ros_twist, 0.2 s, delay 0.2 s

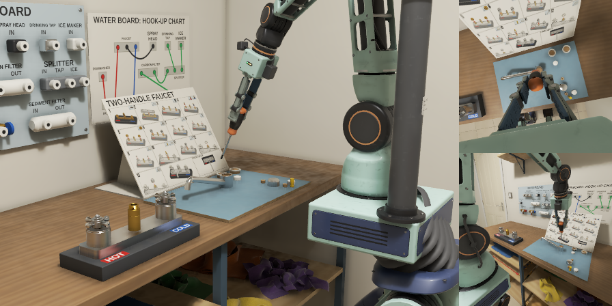R 481 -156 231, 40 1 -92, 2 -100 -1, 31. Base. Camera -403 1182 467, 55 -81 -21, -82 -57 1

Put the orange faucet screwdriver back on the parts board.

twist: {linear: {x: 0.034, y: -0.233, z: -0.034}, angular: {x: 0.02, y: -0.25, z: -0.01}}
gripper: {position: 0.000}
cmd_vel: {linear: {x: 0.000, y: 0.000}, angular: {z: 0.00}}
